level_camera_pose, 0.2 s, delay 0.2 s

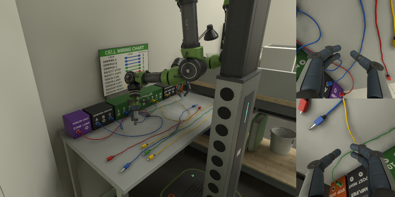R 250 523 1347, -8 100 1, -98 -8 -21, 23, tips 0 -20 145, 12 20 146, -12 20 147. L -83 524 958, -5 100 8, 18 9 -98, 23, tips 0 20 145, 12 -20 147, -12 -20 147. Base. Camera 1397, -1 38 93, 100 2 0
R562631587492600501402492479023t500500500i500500500m500500500 L479631490495600508518509402023t500500500i500500500m500500500 B500500500

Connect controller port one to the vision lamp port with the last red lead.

R573632579495600504401495513023t500499500 L469632466493600505539507408023
